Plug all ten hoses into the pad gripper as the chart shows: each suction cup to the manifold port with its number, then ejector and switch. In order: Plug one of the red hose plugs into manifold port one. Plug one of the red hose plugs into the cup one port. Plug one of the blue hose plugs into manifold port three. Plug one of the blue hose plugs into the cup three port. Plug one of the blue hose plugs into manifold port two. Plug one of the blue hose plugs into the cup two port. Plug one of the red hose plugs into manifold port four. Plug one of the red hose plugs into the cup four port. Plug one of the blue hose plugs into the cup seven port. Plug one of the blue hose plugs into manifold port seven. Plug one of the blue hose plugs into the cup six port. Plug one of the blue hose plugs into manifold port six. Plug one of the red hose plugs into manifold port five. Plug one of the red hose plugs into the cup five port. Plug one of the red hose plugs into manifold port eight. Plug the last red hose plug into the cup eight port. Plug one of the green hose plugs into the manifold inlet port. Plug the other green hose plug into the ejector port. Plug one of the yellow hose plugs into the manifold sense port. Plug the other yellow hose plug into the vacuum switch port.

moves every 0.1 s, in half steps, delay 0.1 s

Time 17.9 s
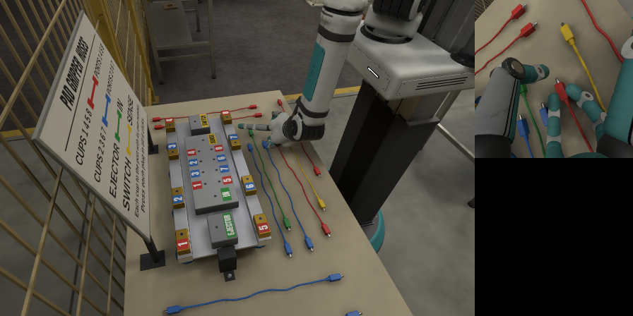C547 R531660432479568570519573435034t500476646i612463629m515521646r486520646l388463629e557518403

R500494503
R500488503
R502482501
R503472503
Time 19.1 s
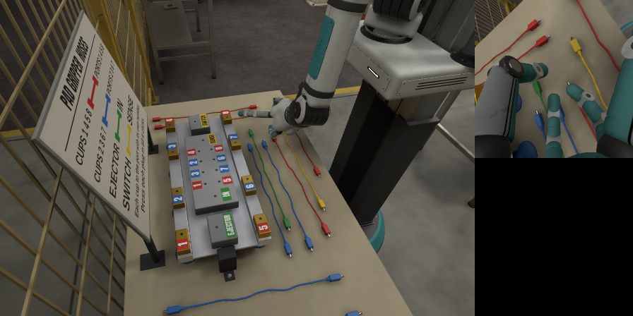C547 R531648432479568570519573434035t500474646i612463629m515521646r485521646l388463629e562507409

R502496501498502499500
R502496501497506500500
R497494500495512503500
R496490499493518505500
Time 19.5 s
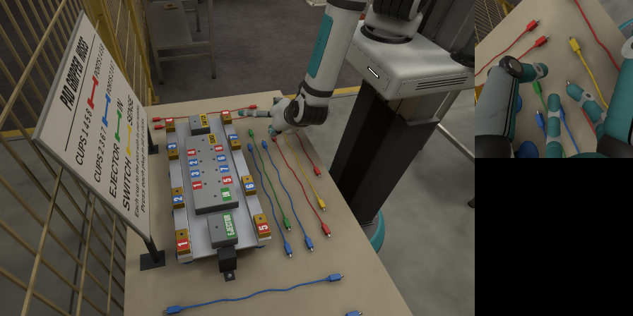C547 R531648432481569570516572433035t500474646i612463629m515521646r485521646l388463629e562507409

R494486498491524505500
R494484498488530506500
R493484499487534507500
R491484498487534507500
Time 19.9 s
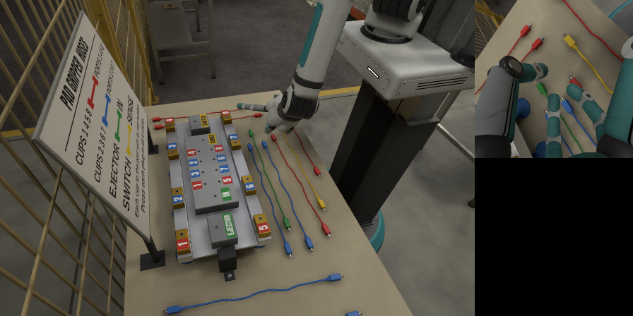C547 R530645431492574567500567426035t500474646i613463629m515521646r485521646l388463629e561504413

R493482497487534507500
R493482497487534507500
R493484499487534507500
R493484499487532507500
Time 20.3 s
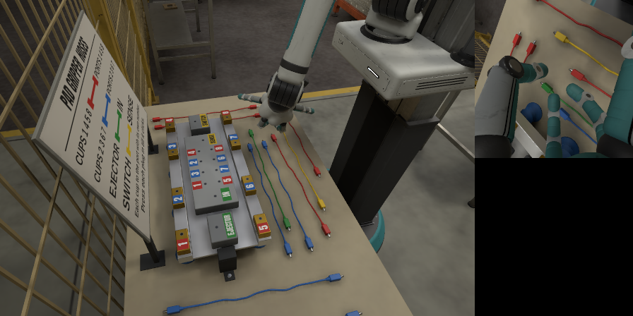C547 R528642430504580560477560423035t500474646i613463629m515521646r485521646l388463629e560500419

R494486498487532507500
R493492497488534506500
R491498498488534506500
R491504498487534507500
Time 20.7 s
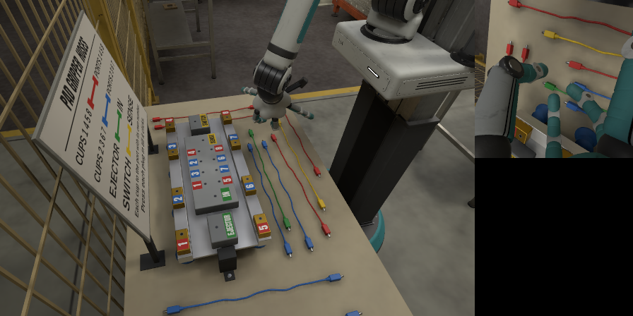C547 R527640428513585551455551426035t500474646i613463629m515521646r485521646l388463629e559498425

R493508499487534507500
R494512501487532507500
R494512498487532507500
R494512498487534507500
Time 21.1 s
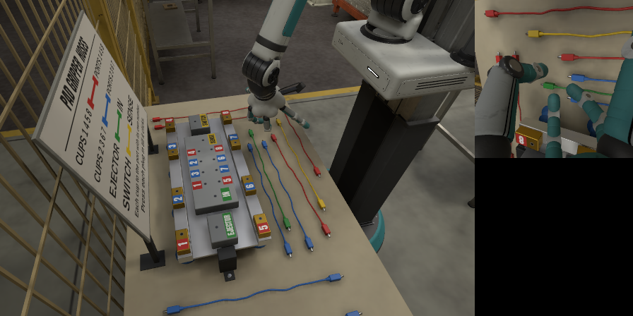C547 R525642427519590538436541435035t500474646i613463629m515521646r485521646l388463629e556497429

R494512498487534507500
R494512501487532507500
R494512501487532507500
R496512499487534507500
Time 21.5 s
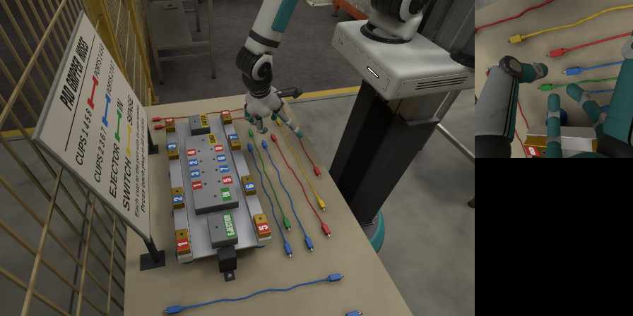C547 R523646426522594524419532450035t500474646i613463629m515521646r485521646l388463629e554497433

R496514499487534507500
R494518498487530507500
R493524499489526507500
R496528499491522505500
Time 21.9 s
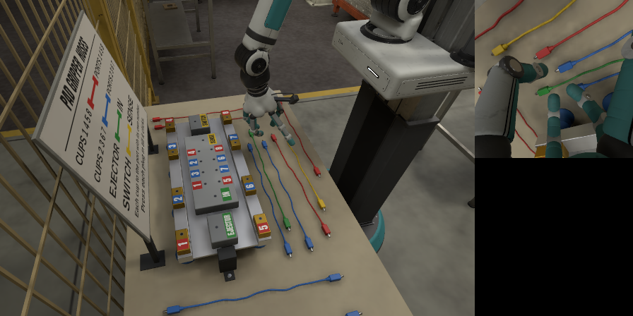C547 R522649425521597510408524468035t500474646i613463629m515521646r485521646l388463629e552498437

R497530500495514503500
R500526500496506502500
R502518501
hold
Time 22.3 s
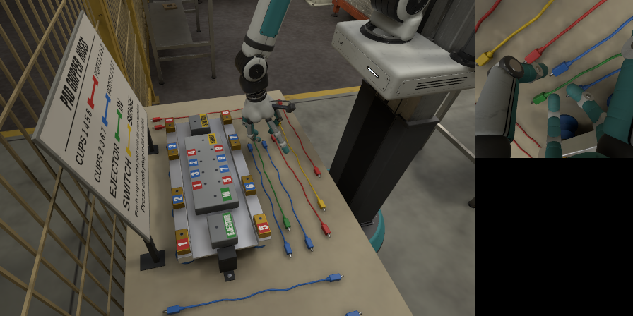C547 R521656424520598505405521476035t500474646i613463629m515521646r485521646l388463629e548501437

R500500503
hold
hold
R503496503502496501500
R503494503503492500500
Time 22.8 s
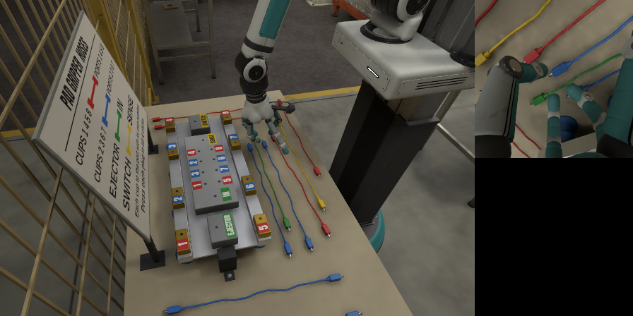C547 R521656424520598505405521476035t500474646i613463629m515521646r485521646l388463629e547502437

R506490502504484498500
R507488503505476497500
R509484505507468498500
R509482508510466498500
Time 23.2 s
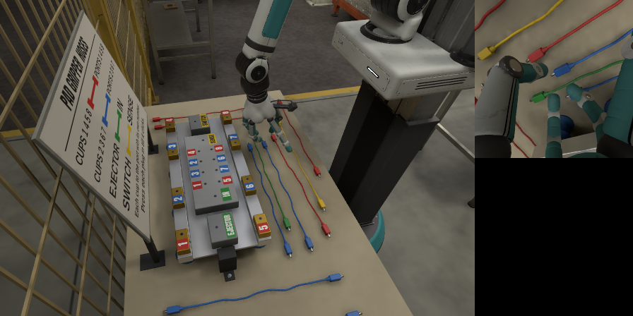C547 R522655424520597510409523466035t500474646i613463629m515521646r485521646l388463629e549501436

R511482506510466498500
R511482506511466496500
R509484505511464496500
R509484505511464496500
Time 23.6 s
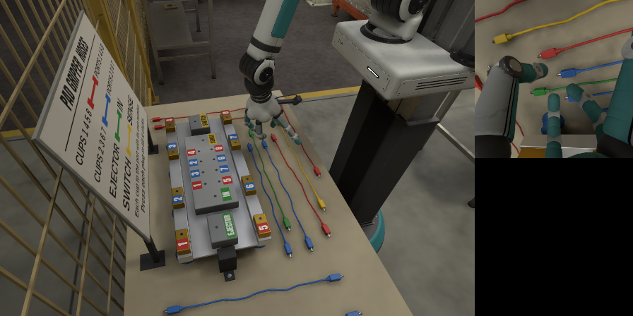C547 R524651426519596522421528446035t500474646i613463629m515521646r485521646l388463629e552499433

R511484506511466496500
R511482506513468497500
R509482505513466497500
R509484505513466497500
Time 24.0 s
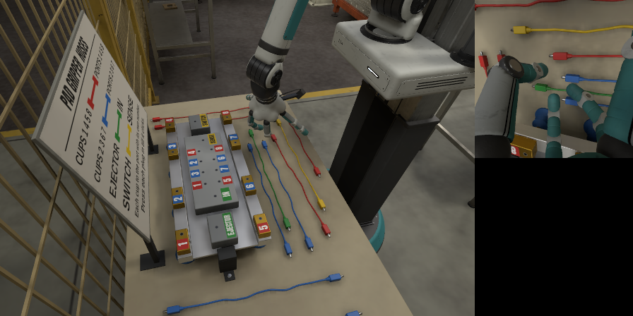C547 R525648427514593534438535430035t500474646i613463629m515521646r485521646l388463629e555498429

R511486506514466496500
R511488506514466496500
R511490506514468496500
R511492506514468496500
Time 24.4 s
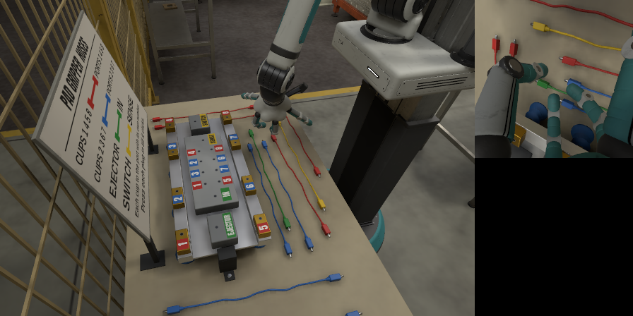C547 R527645428507589545459544420035t500474646i613463629m515521646r485521646l388463629e559497426

R509498505517468495500
R509502505518468494500
R509508505516468493500
R511512506516470493500
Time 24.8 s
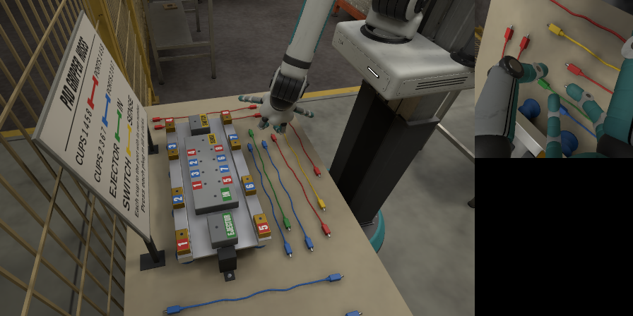C547 R528644429498583556480555419035t500474646i613463629m515521646r485521646l388463629e561499421

R511514506518470494500
R509512505518470494500
R511516506518470494500
R511522506516472493500
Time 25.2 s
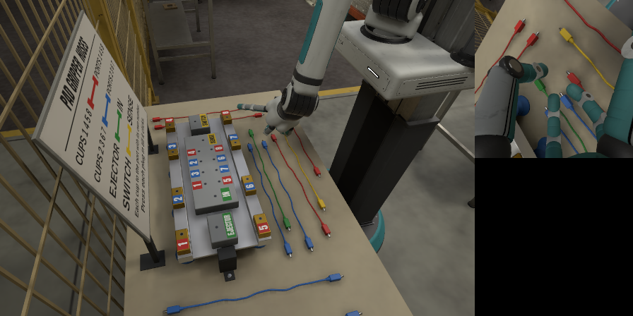C547 R530647430489576565501565424035t500474646i613463629m515521646r485521646l388463629e561504414

R511528506513478493500
R508530506511484496500
R506528505507490498500
R503522503
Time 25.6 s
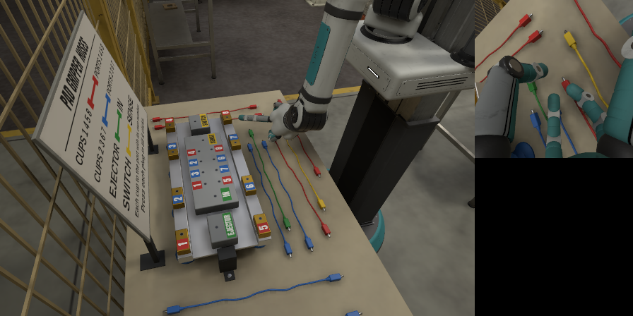C547 R531652431481569570517572433035t500474646i613463629m515521646r485521646l388463629e560511407

hold
R500502503
hold
hold
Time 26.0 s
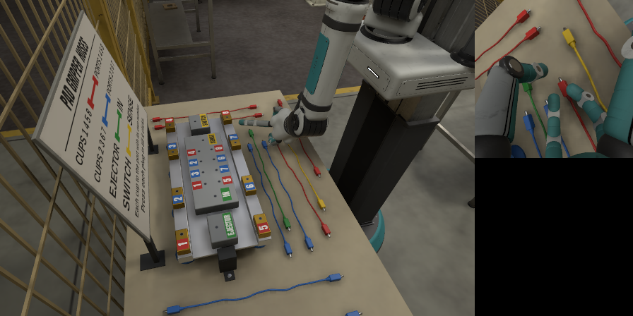C547 R532656431480568570519573434035t500474646i613463629m515521646r485521646l388463629e559514405

R502510501502498501500
R500520500
R499524502
R500522503500500500500
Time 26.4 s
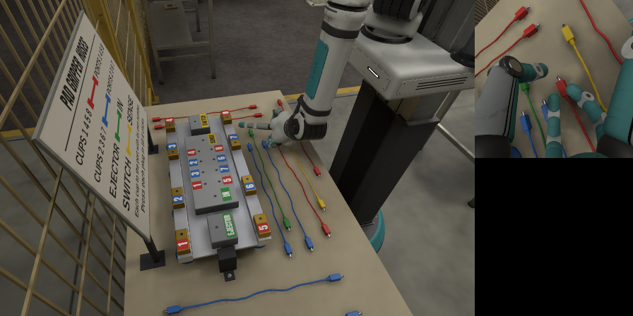C547 R531658430479567571519574435035t500474646i613463629m515521646r485521646l388463629e559516403

R502518504
R502510501t500501500m500499500r501499500
R503506500t500504500m498497500r502497500
R503508500m497498501
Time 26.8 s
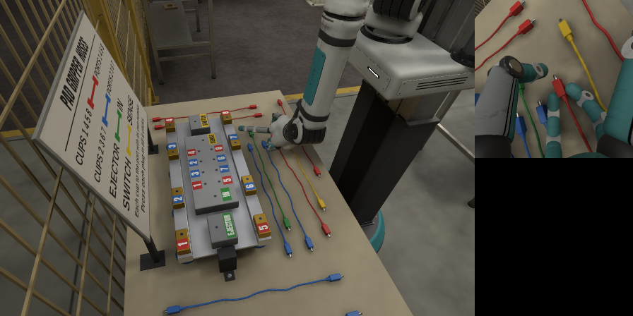C547 R531662430479568571519574435032t500475646i613463629m515518646r485518646l388463629e557519402

R502506501t500504500m497499501r503498501
Rt500504500m496499501r503499501
Rt500504500m499503501r501503501
Rt500504500
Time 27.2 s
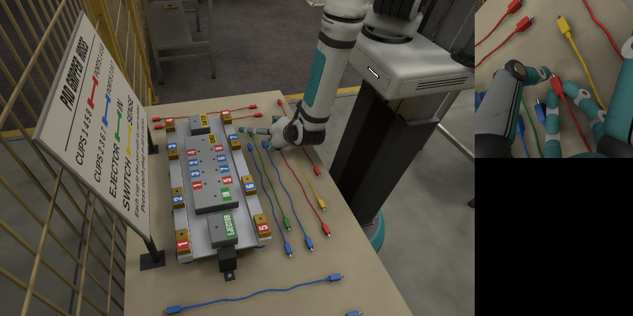C547 R531662430479568570519574435023t500480646i613463629m513514646r487514646l388463629e557520401

Rt500504500
Rt500504500
Rt500505500
Rt500505500
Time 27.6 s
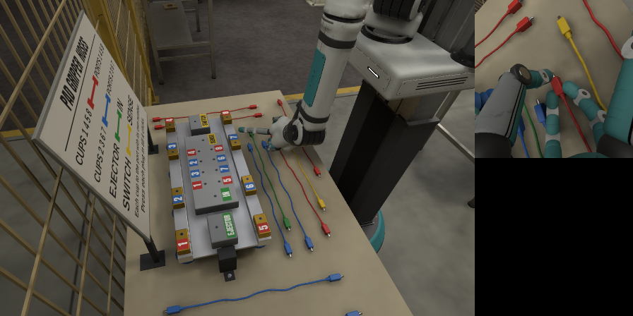C547 R531662430479568571519574435020t500485646i613463629m513514646r487514646l388463629e557520401

Rt500505500
Rt500505500
Rt500505500
Rt500501499m498501500r502502500
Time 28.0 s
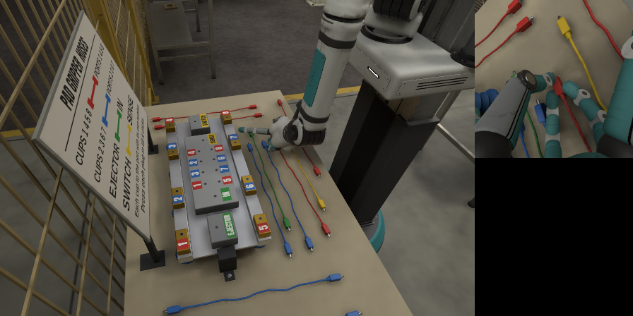C547 R531662430479568571519574435016t500491647i613463629m513514646r487514646l388463629e557520401

Rt500494500m494497501r505497501
Rm493497501r506496501
Rm493497500r507496500
R502498504t500498500m493498499r508498499
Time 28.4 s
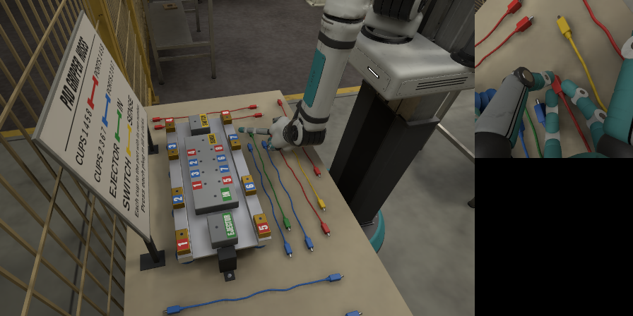C547 R531663430479568571519574435015t500487647i613463629m512512648r487512648l388463629e557520401

R502494504t500499500m492499498r508498498
R502488504r509499498
R500476503m491499497r510499497
R502464501m490499497r511499497
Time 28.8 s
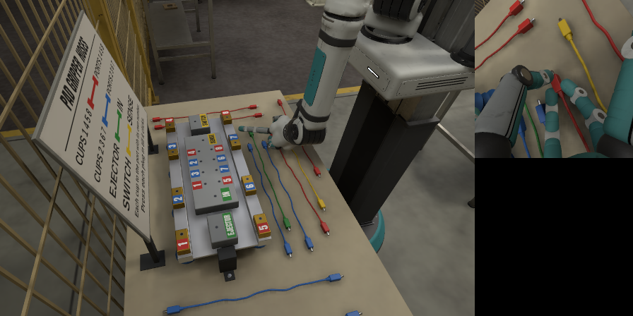C547 R531661430479567571519574435016t500486647i613463629m512511648r488511649l388463629e558519402

R502454501m489499496r511499496
R502452504r512498496
R500466503m488499495r512498495
Rm487499495r513499495
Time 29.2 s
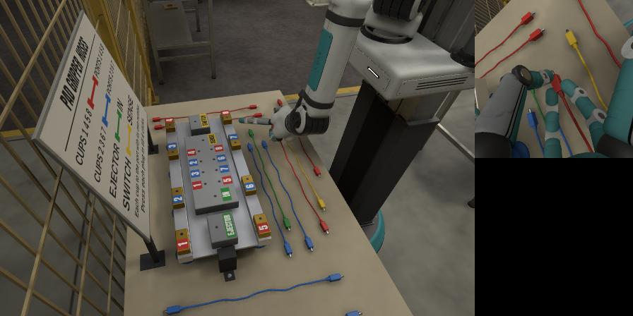C547 R531652430479568571519574435016t500486647i613463629m512511648r488512648l388463629e561512405

Rr513499494
Rm486499495r514499494
hold
Rm485500494r515499494
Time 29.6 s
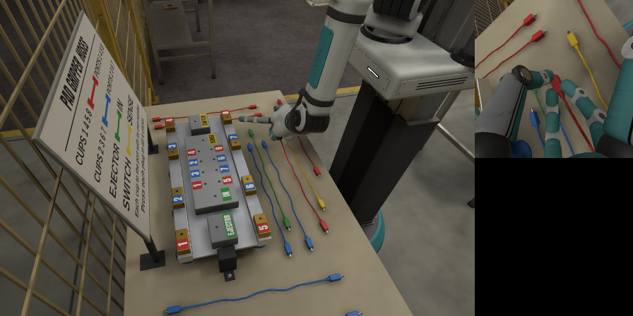C547 R531651430479567571519574435016t500486647i613463629m512511648r488512647l388463629e561511406

R503496503
R504486498498500499500m484499494r516498494
R506474492494500498500m483499494r517498494
R509460489485500496500
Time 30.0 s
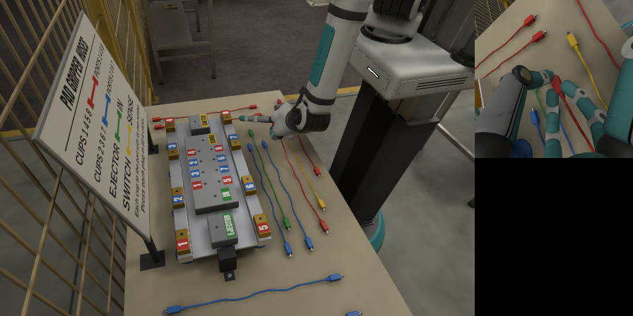C547 R532650430480568570519573435016t500486647i613463629m512512647r488512647l388463629e562510406

R510450485478498492500m482498494r518498494
R511446486470498489500r518497493
R511446486467498486500m481498493r519497493
R509448486464498487500r519496492
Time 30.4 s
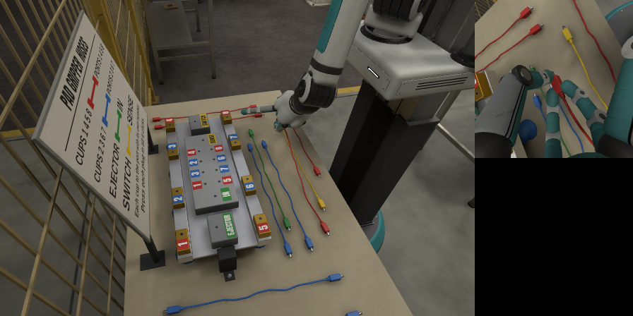C547 R534640426483581557524559423017t500486647i613463629m512513648r488513648l388463629e568497416

R509450486464498487500m480497492r520496492
R510450488464498487500
R510450488466498485500m479497491r521496491
R509450486466498485500m479496491
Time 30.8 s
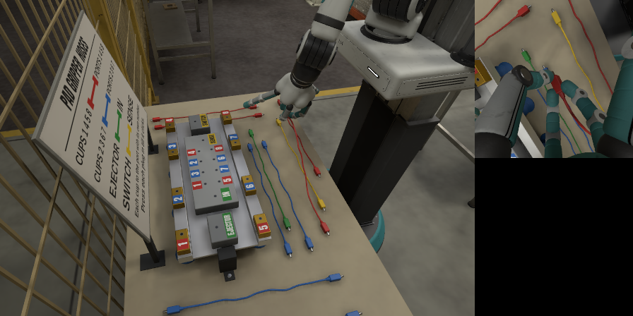C547 R536630422491594533530535411017t500486647i613463629m512513648r488513648l388463629e578484433

R509452486466498488500m478496491r522495490
R509454489466498488500m478496490
R509454489467498486500m477496490r523495490
R507454488467498486500r523495489
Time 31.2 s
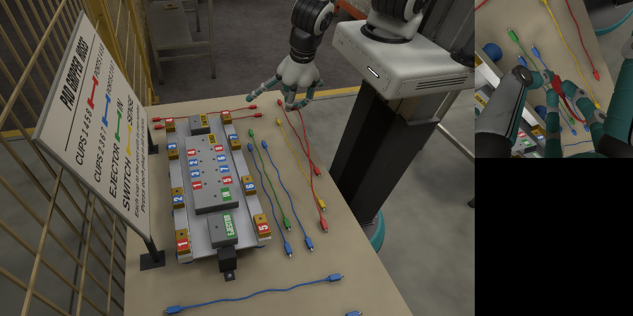C547 R538620418499600509533509406016t500486647i613463629m511513648r489513648l388463629e588477446

R509454486466496488500m476496489r524495489
R510454488464496487500
R510454488464498487500m475496489r524495488
R507452488464498487500r525495488
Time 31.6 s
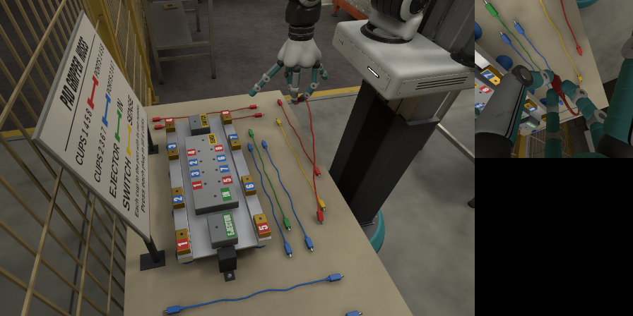C547 R540610414508598484535482408016t500486647i613463629m511512647r489512648l388463629e596475455

R509452486464496487500m474495488r525494488
R509452486464496487500r526494488
R509456486466498485500r526494487
R504462483466498485500m473495487r527494487
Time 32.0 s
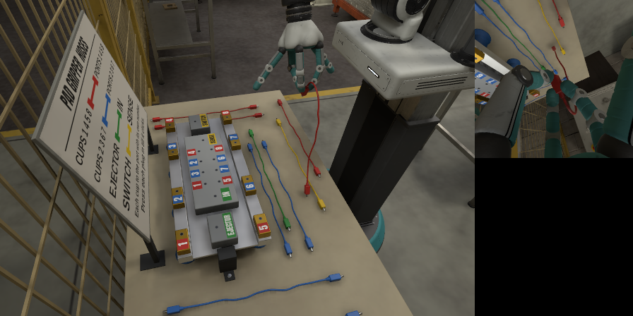C547 R542600409517590460534456417016t500486647i613463629m511512647r489512648l388463629e601474458

R496472476466498488500r527494486
R483488463474498491500m472495487
R471506450482498493500m472495486r528494486
R455524438489498494500r528494485
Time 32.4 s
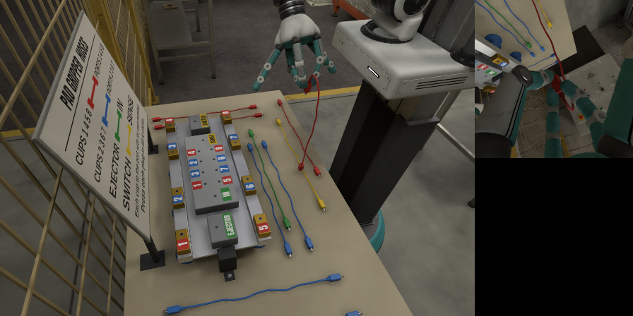C547 R540595402524578442531437428016t500486647i613463629m511512647r489512647l388463629e596474458

R442534432m471495486
R428538436m471495485r529494485
R422540444m470495485r529494485
R417542450499502502500
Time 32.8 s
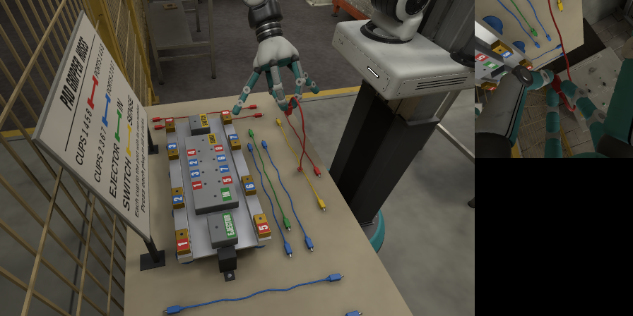C547 R526603388527576440530434431015t500486647i613463629m511512647r489512647l388463629e577480450

R414544453m470494484r530494484
R416546455m469494484
R417548456
R418552459r531494483
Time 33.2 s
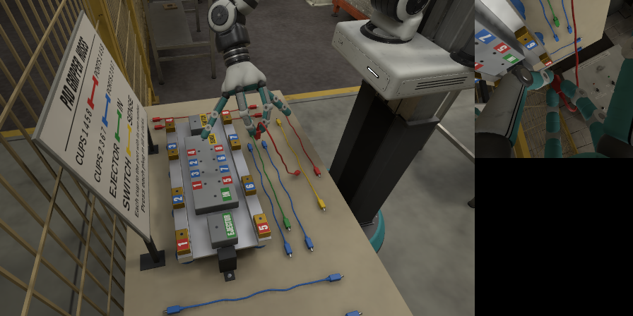C547 R508613378527575440530434431015t500486647i613463629m511512647r489512647l388463629e559490442

R418554462m468494483
R418558464r532494483
R420560471r532494482
R430558482m467494482
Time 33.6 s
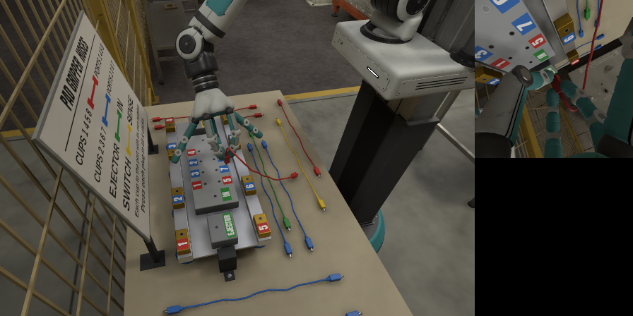C547 R490625369527575440530434431015t500486647i613463629m511512647r489512647l388463629e544506436

R445548491
R464534497m466494482r533494482
R480520499m466494481r533494481
hold
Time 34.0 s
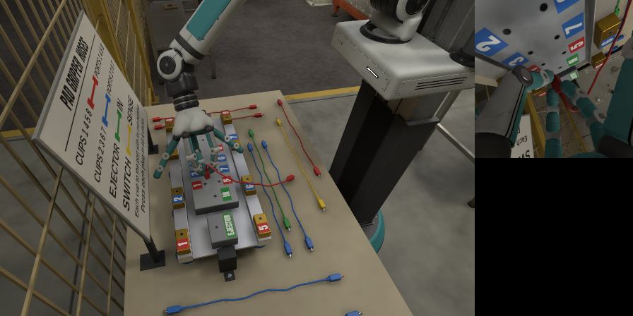C547 R479635367527575440530434431015t500486647i613463629m511512647r489512647l388463629e535520433

R500500503m465494481r534494481
hold
R500498503m464494480r534494480
Rr535494480
R499502502498500499500
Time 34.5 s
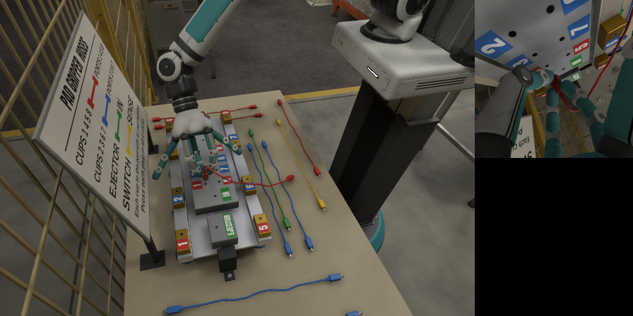C547 R479635367526575440530434431015t500486647i613463629m511512647r489512647l388463629e535521433

R497508503496500499500m463494479
R497512503r536494480
R500510503r536494479
R502508501
